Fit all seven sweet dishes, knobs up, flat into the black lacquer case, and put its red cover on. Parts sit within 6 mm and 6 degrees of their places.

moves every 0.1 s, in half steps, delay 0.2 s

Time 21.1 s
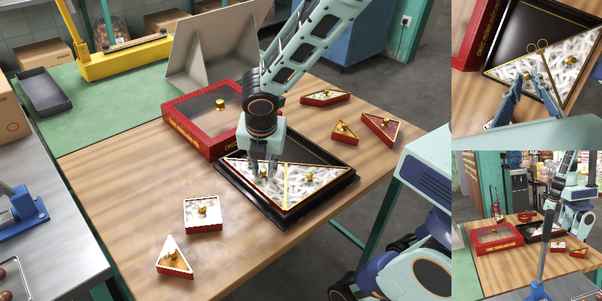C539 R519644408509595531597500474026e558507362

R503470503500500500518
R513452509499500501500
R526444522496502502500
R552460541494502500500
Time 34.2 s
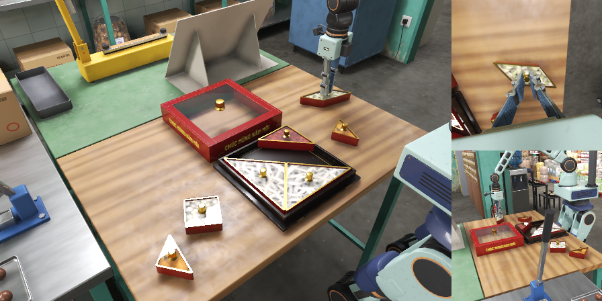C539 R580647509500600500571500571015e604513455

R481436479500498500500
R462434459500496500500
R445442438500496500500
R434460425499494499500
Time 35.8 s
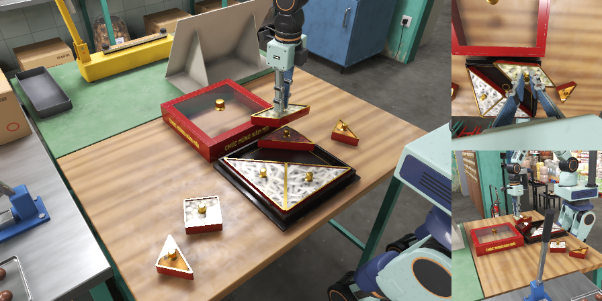C539 R532628454499600500559500581015e583494422

R450504442
R466504460499498501500
R476506473499498501500
R485508484499498501500
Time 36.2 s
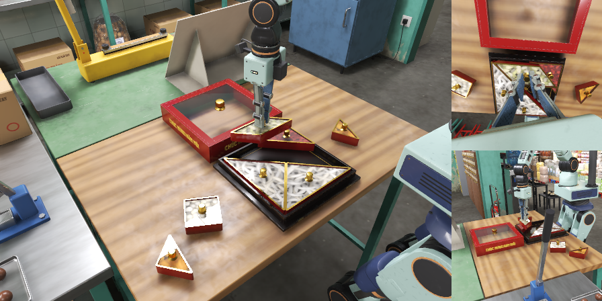C539 R519629439500600500556500583015e575496416

R493508493
R497502497
hold
hold
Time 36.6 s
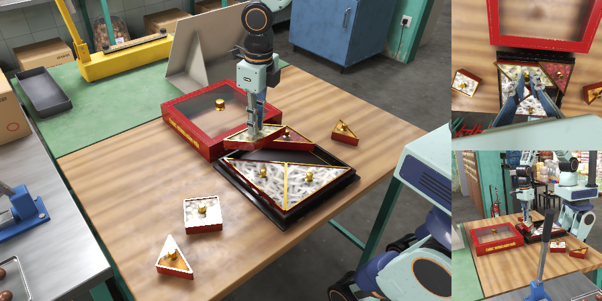C539 R515631434499600500555501584015e573497415

hold
hold
R501518501
R501536501
R500538500
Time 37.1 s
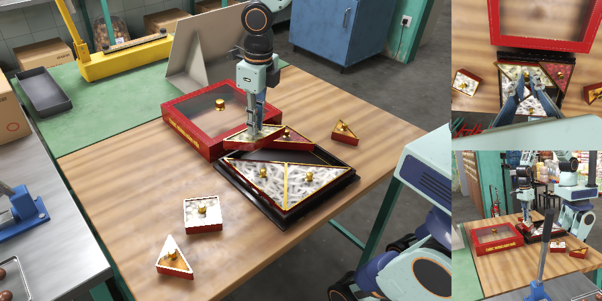C539 R515630434499600500555501584015e573497415

R500532500
R500532500
R500534500
R500528500
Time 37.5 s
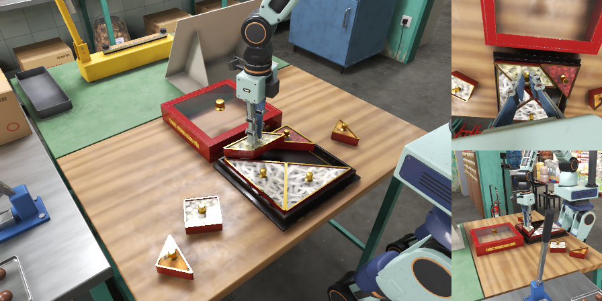C539 R515638434499600500555501584015e569501417

R500518500500498500500
R500510500
hold
hold
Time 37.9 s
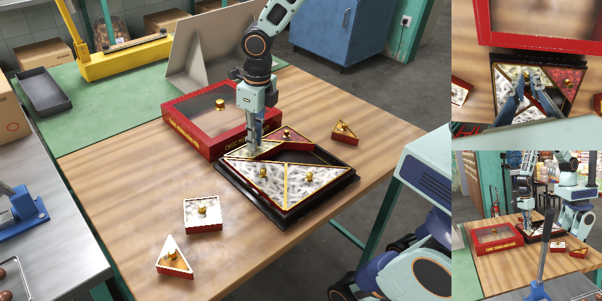C539 R515644434499600500555501584015e566504418

R500502500500500500511
hold
hold
hold
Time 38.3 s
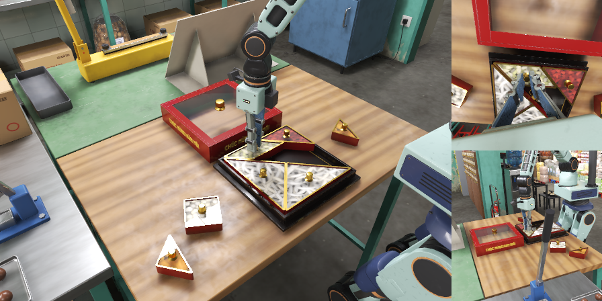C539 R515645434499600499554501584018e566505419

R500496500
R500486500
R498470496500500500518
R492452488e522476491
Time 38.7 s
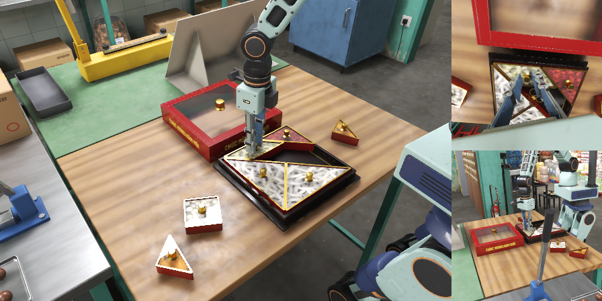C539 R515644435499600499554501584026e566505419

R485442475
R467456450500502500500
R448478421
R439494407
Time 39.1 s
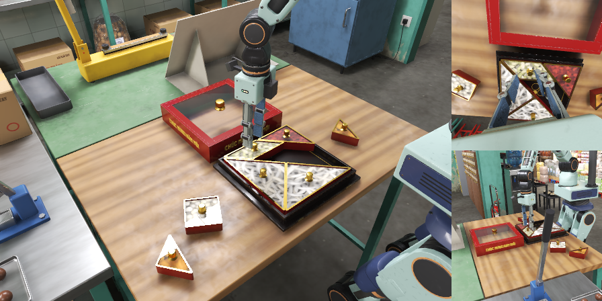C539 R514635432499600500554501584044e570500416

R440500409501502499500
R442500410
R440502409
R440504409
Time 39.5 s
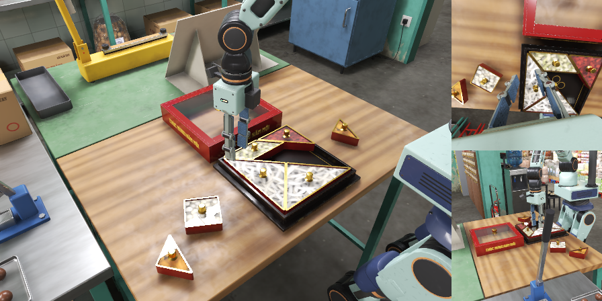C539 R502632413500600500555500583044e564501406

R443508411
R451516424500502500500
R463522440
R473524461
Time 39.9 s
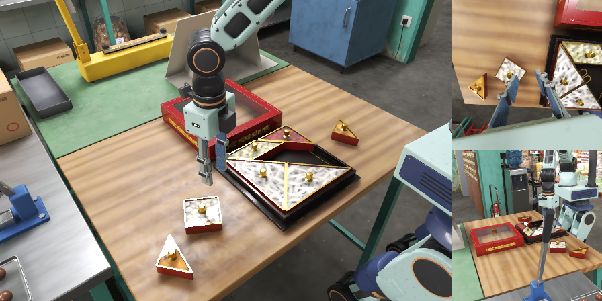C539 R489633393500600500556500583044e555507396

R485524478
R494518492
R498512496
R499506499
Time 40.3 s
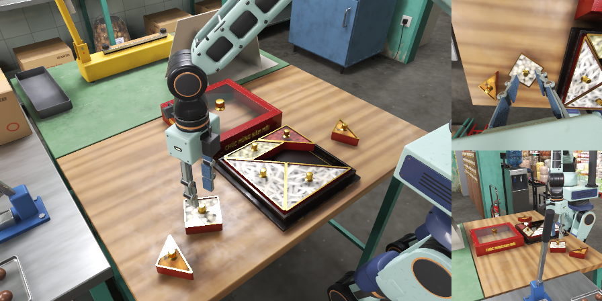C539 R482638384501600500556499583044e550513391

hold
hold
hold
hold
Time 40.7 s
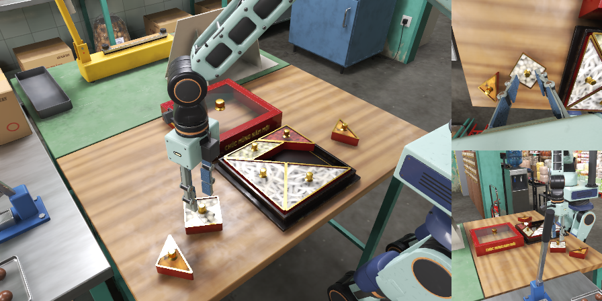C539 R482640383500600500556500583044e549514390

R503520500500500500493
R504540498500500500486
R504540498
R501524499
R500510500
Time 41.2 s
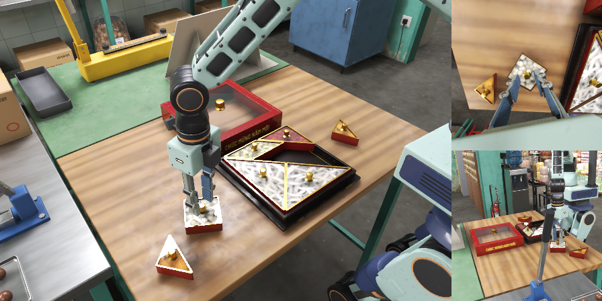C539 R483645383500600500556500583032e548516390

hold
hold
R500500500500500500470
hold
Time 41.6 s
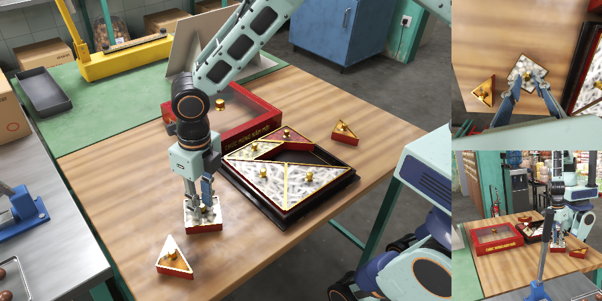C539 R483647383500600500556500583030e546518390

hold
hold
hold
hold
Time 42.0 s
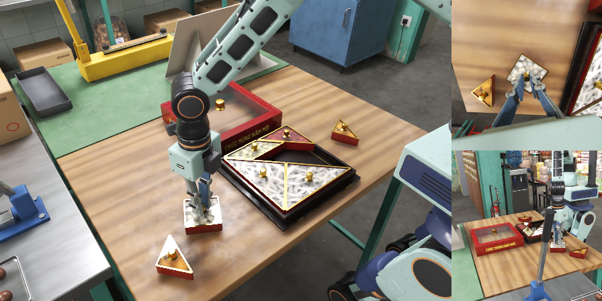C539 R483647383500600500556500583015e546518390

R501496501
R501486501
R503472503
R510454507
R520440513500502500500
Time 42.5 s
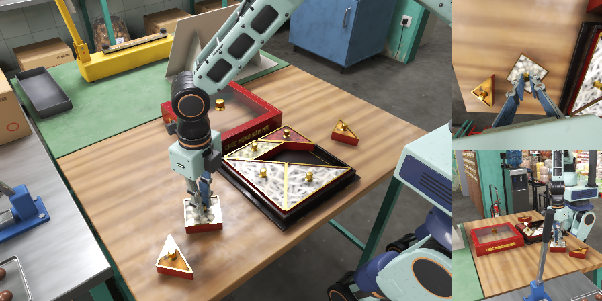C539 R483646383500600500556500583015e547517390

R541436530500506500500
R558440543500508500500
R573458554499508499500
R580476555499510499500
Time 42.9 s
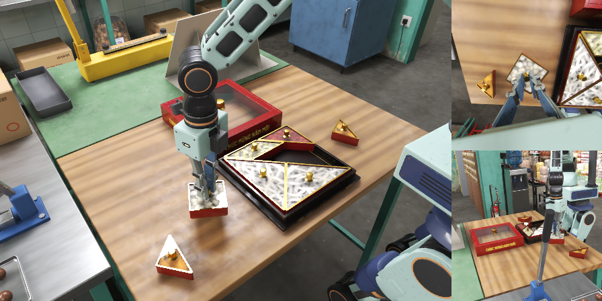C539 R488635387500600500558500582015e554508392

R581490559500510497500
R583494561500510497500
R583498561500510497500
R581500559500510500500
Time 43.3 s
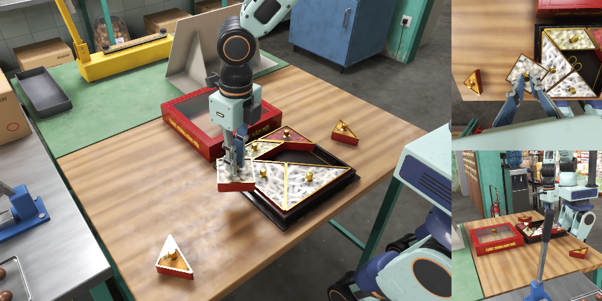C539 R504628399499600500564501577015e566496397

R583500558500510500500
R583498558501510499500
R581500559501510499500
R580502558500510497500
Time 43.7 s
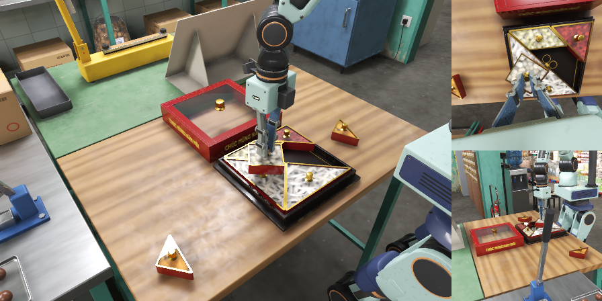C539 R523628412499600500569501572015e577490402

R570502551499508499500
R557504542500506500500
R541506530501506499500
R528506520
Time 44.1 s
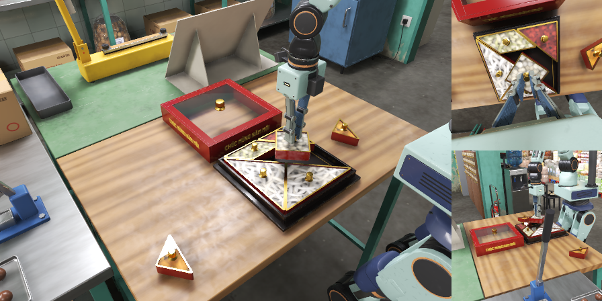C539 R540629424499600499574501567015e586486407

R516506512
R509506505
R503504503
hold
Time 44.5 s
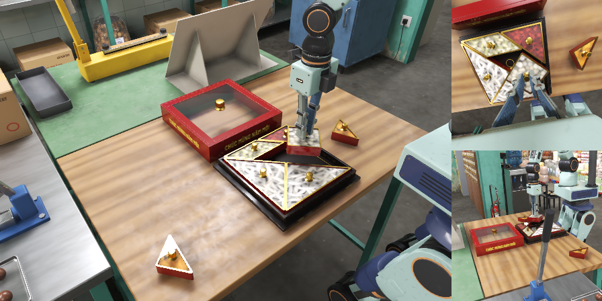C539 R547630429499600500576501565015e588486409

hold
hold
hold
R500518500
R499534501501500499500
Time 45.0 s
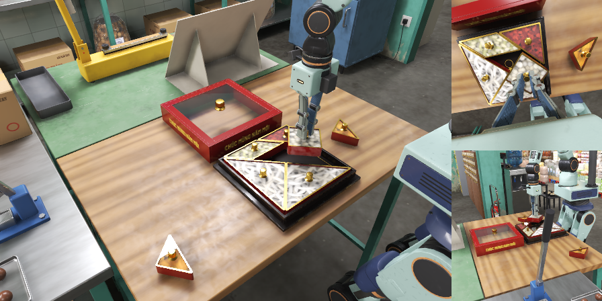C539 R547631430500600500576500565015e588486409

R499538501
R499532501
R500530500
R500532500
